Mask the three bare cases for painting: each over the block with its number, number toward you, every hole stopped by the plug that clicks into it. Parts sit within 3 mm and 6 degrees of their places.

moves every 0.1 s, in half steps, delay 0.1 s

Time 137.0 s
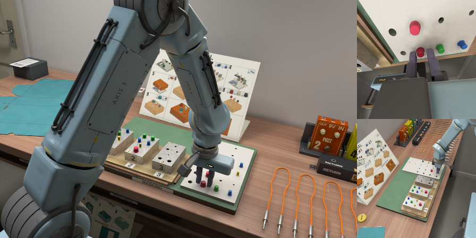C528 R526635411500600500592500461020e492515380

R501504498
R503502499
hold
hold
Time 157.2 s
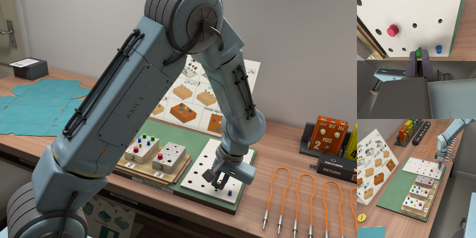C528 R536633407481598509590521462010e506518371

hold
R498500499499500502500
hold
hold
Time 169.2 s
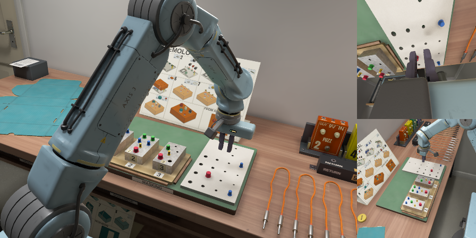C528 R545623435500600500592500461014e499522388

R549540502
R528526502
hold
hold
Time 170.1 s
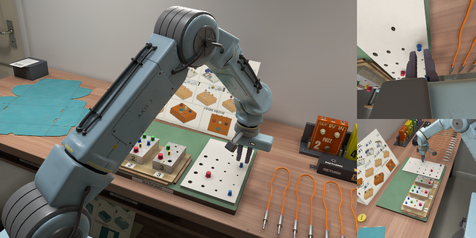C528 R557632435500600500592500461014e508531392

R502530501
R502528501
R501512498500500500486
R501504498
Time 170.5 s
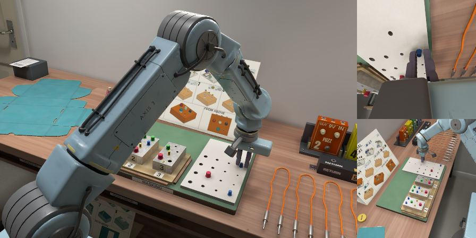C528 R558636435500600500592500461014e510533393

R503500499
hold
hold
hold
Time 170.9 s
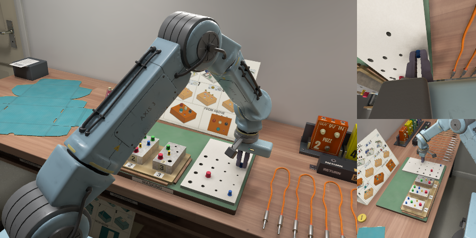C528 R558636435500600500592500461008e510533393

hold
R502496501502500504500
R503490499503500509500
R503488499505500511500
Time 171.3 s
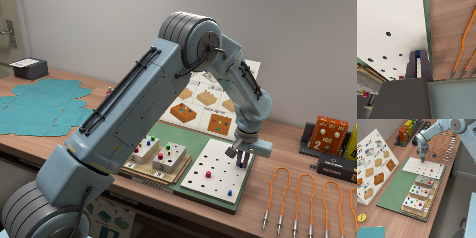C528 R558636435499600500592501461007e510533393

R503486499506500509500
hold
R503486499
hold
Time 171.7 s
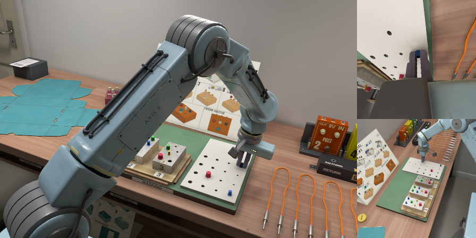C528 R558636435492600503592509461007e513534390

hold
R503484499502500504500
R503484499503500507500
R503484499505500506500
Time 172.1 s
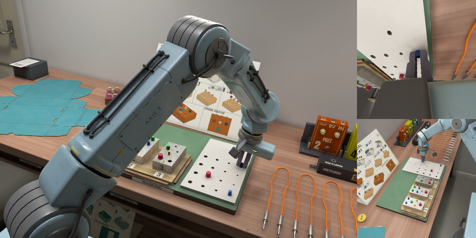C528 R558636435490599503592511461007e514534390

R503484499505500506500
R503484499504500508500
R503484499506500509500
R503484499506500509500
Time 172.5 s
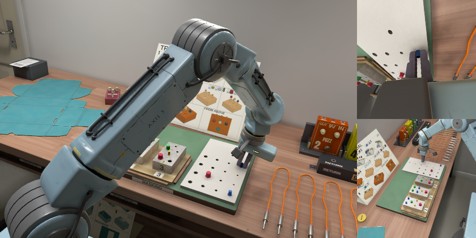C528 R558636435484599506591517462007e516536388

R503484499504500508500
R503484499504500508500
R503484499506500509500
R503482499506500509500
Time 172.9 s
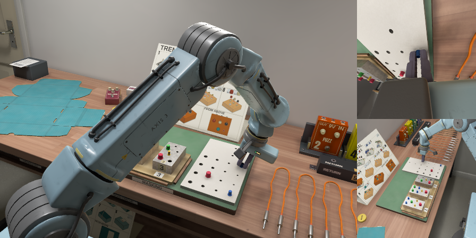C528 R558636435478597509590524462008e519537387

R503482499505502511500
R503482499505502511500
R503482499506500509500
R504482498506500509500
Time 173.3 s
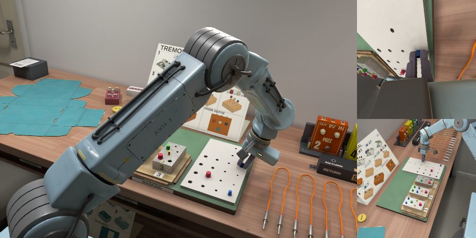C528 R558636435471595511588531463008e522539385

R504482498504500508500
R503484499504500505500
R503484499
hold
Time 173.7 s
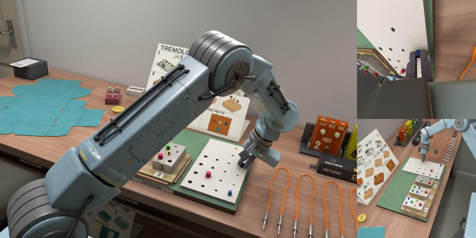C528 R558636435468594513586535464008e524540384

R503484499
hold
R503484499
hold
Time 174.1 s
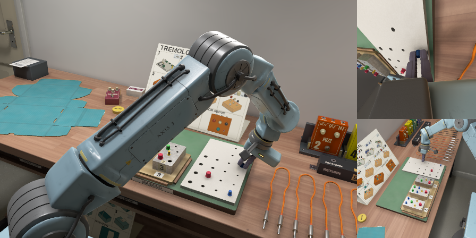C528 R558636435467594513586535464008e524540384

R503484499502500501500
hold
R503484499503500502500
hold
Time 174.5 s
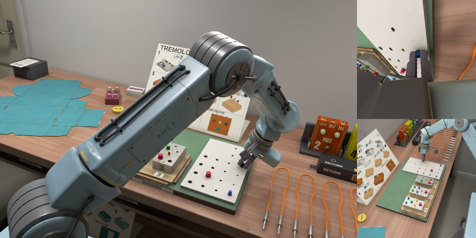C528 R558636435467593513586536464007e524540384

hold
R503484499502502501500
hold
R503484499502500501500
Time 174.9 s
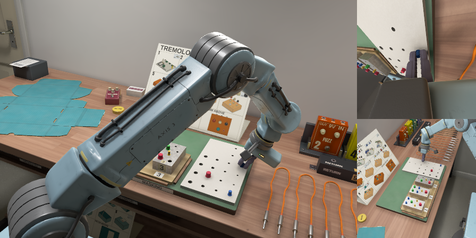C528 R558636435466593514585537464007e525541383

hold
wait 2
R503484499502500501500
hold
R503482499502500501500
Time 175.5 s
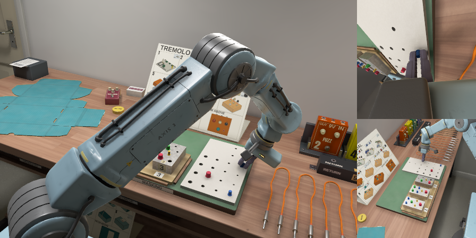C528 R558635435465593514585538464007e525541383

hold
R503482499502500501500
hold
R503482499502500501500
hold
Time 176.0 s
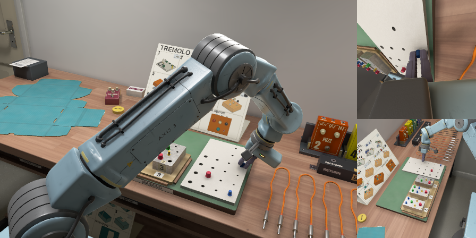C528 R558635435464592515585539464007e525541383

hold
R503484499502500501500
hold
hold
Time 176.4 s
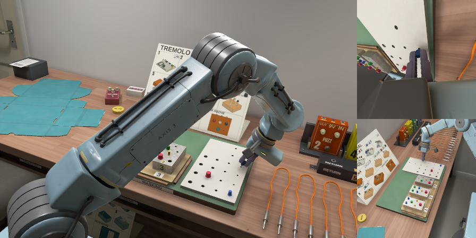C528 R559633434464592515585539464007e525541382

R497504501501500503500
hold
hold
R500500500
hold
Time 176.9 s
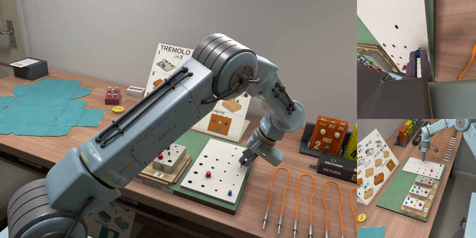C528 R559633435463591516584541465007e526541382

hold
R500492500495500487500
R497482501489500473500
R482474505491500477500
R469472506494502488500
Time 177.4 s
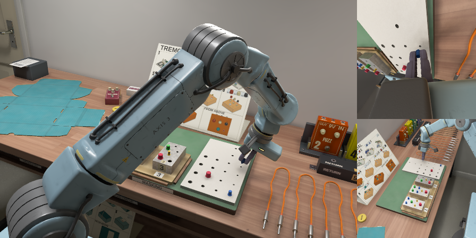C528 R558631435474596511588529463007e521537384

R447468510494500491500
R427466515495500489500
R414476519495500487500
R410490518494500488500
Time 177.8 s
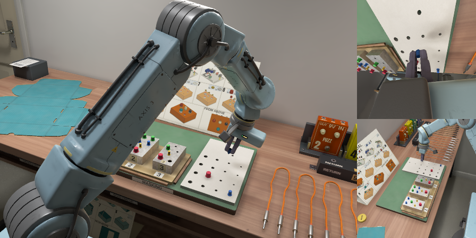C528 R545624437482598508590520461007e509527385

R404496519494500488500
R407498519495500487500
R410500518495500487500
R415502517495500489500
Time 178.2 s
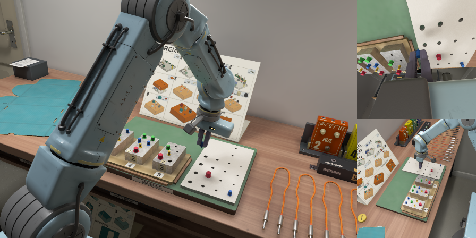C528 R525623441492600504592509461007e494519388

R427502515494500491500
R442502511496500492500
R461504507
R475502505499500497500
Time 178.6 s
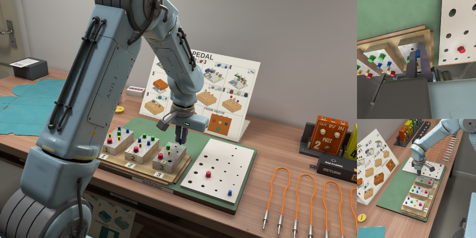C528 R510624444499600501592501461007e482516391

R489502502
R496500502
hold
hold
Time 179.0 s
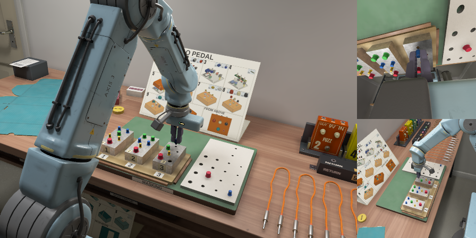C528 R508624445500600500592500461007e480516392

hold
R500506500
R502512501
R502516501
R500516500
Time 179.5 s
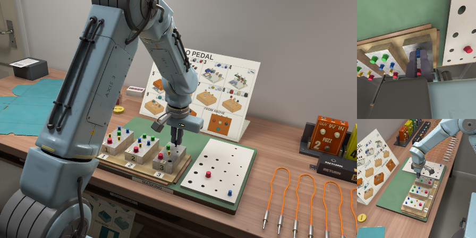C528 R508626445500600500592500461007e480517393

R500522500
R502530501
R500528500
R500524500
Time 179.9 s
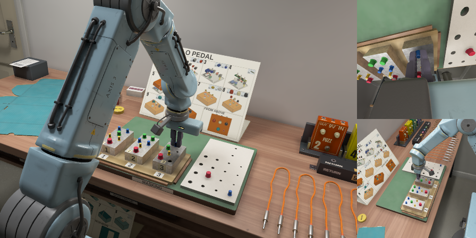C528 R508628445500600501592500461008e481518394

R500512500
R500502500
R500500500
hold
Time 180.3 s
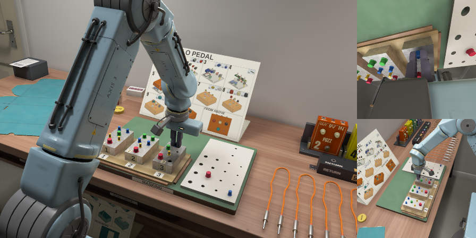C528 R508628445500600501592500461007e481518394

hold
R500500500498500499510
R500500500498500499506
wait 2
R500490500
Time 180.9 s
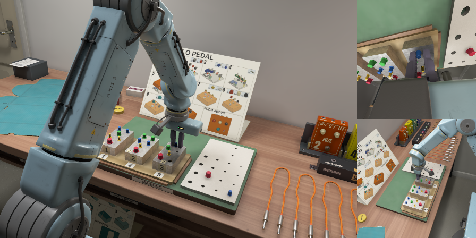C528 R507628445500600500592500461014e481518394

R500474500
R507464493
R520466478
R540472460500500500507
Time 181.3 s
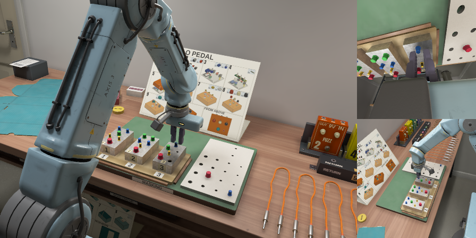C528 R508623445500600500592500461014e480516392

R553484447
R558498440
R559516439
R555532445
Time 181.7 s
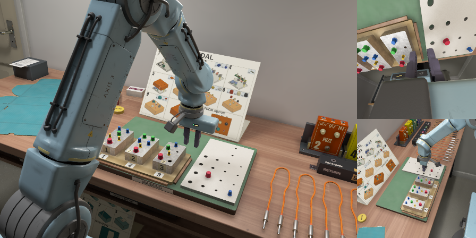C528 R520620432500600500592500461021e485513383

R547546452
R537546464
R524536475
R512522486
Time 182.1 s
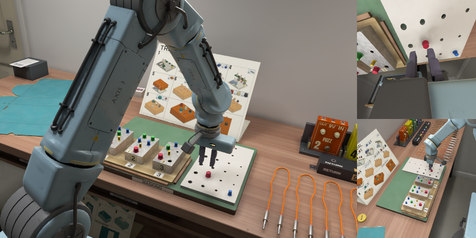C528 R529628423500600500592500461021e491516383

R506510495
hold
hold
hold
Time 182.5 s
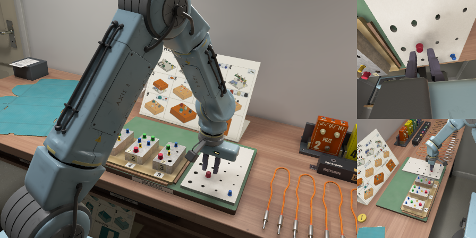C528 R531631421500600500592500461021e494517384

hold
R499502502
R499508502
R500518500
R500522500
R500518500
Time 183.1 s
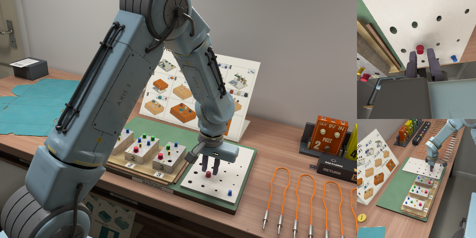C528 R531633421500600500592500461021e494518385

R501510498500500500480
hold
R503500499
hold
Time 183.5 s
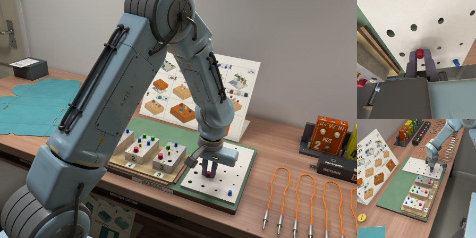C528 R531636421500600500592500461013e496519386

hold
R503496499501500506500
R503490499505498511500
R503488499505500511500
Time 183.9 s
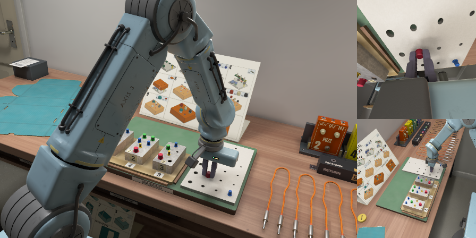C528 R531636421498600500592501461012e497519385

R503486499504500508500
R503484499
hold
hold
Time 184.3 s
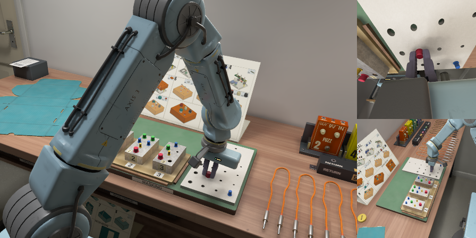C528 R531636421492600503592508461012e500520383

hold
R503486499502500501500
hold
hold
hold
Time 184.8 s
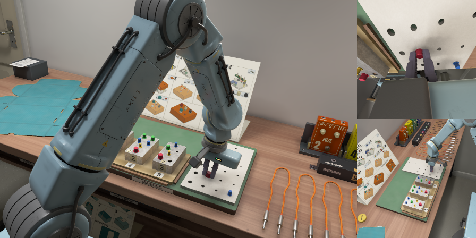C528 R531636421491600503592509461012e500520383

R503486499502500501500
hold
hold
hold
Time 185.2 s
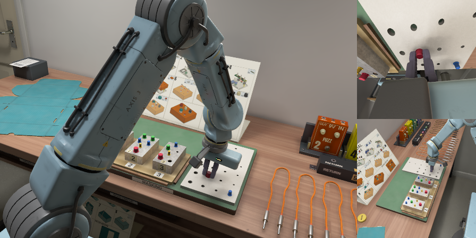C528 R531636421490599503592510461012e501520382

R503486499502500501500
hold
hold
hold
R503486499502500501500
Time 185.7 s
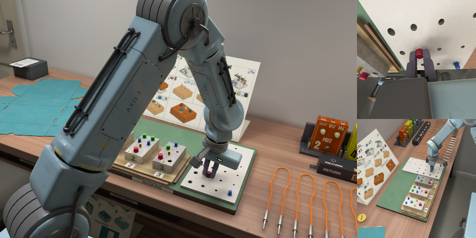C528 R531636421490599503592511461012e501520382

hold
hold
R503486499503500499500
hold
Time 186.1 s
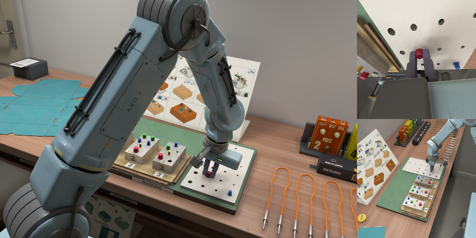C528 R531635421489599504592512461012e501520382

R503486499502500501500
hold
hold
R503486499502502501500
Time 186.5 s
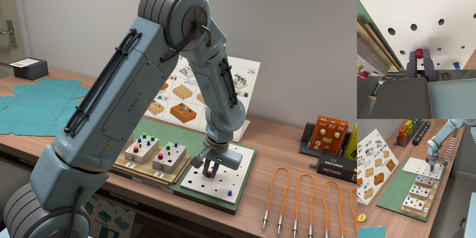C528 R531635421488599504591513462012e502520381

hold
R503486499502500501500
hold
hold
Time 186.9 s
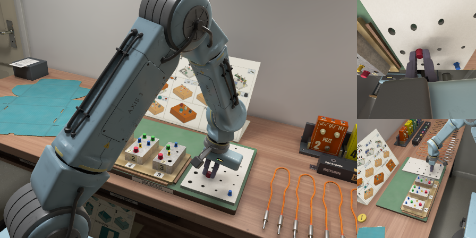C528 R531635421487599505591514461012e502520381

R503486499
R503486499502500501500
hold
hold
hold
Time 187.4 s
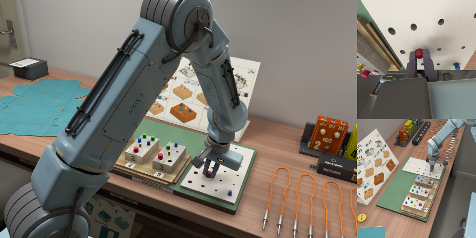C528 R531635421486599505591515461012e503520380

hold
R503486499502500501500
hold
hold
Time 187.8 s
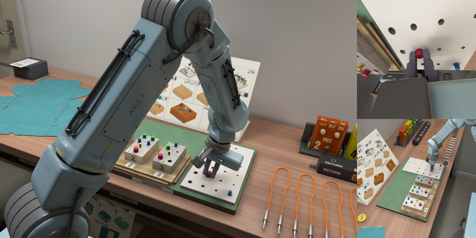C528 R531635421484599506591517462012e503521380

hold
R503486499
R503486499503500499500
hold
hold
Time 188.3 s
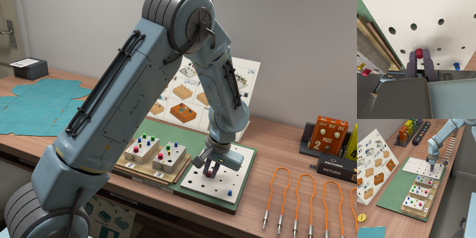C528 R531635421484598507591517462012e504521380

R500496500499500502500
hold
hold
hold
hold
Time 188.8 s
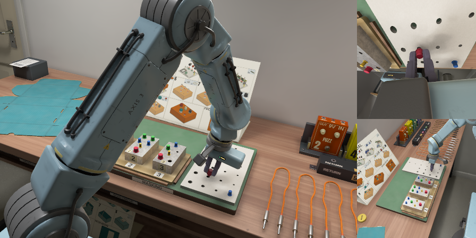C528 R532633421484598507591517462012e503520379

R497492501495500487500
R494484501489500473500
R482478505490500479500
R471474504496500492500
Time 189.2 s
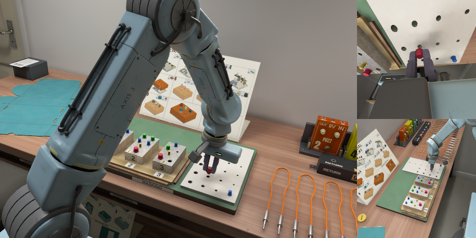C528 R530631421496600502592505461012e497518381

R452468506499500497500
R432466511499500497500
R422476512
R422488512498500499500
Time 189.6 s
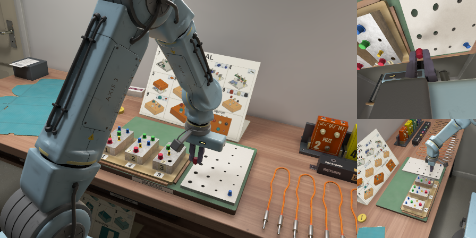C528 R519624423499600501592501461012e487512380

R430496510
R444502510
R464504507500500500500
R476504503
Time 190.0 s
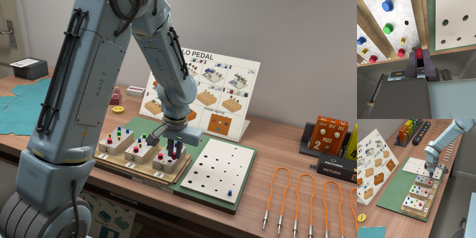C528 R505624425499600500592501461012e478509380

hold
R497500501
hold
hold
hold
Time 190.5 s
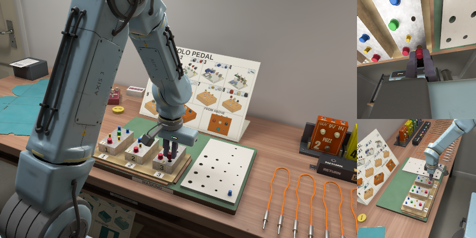C528 R503624426500600500592501461012e477509380

R502506501
R501512503
R501516503
R500516500
R500522500
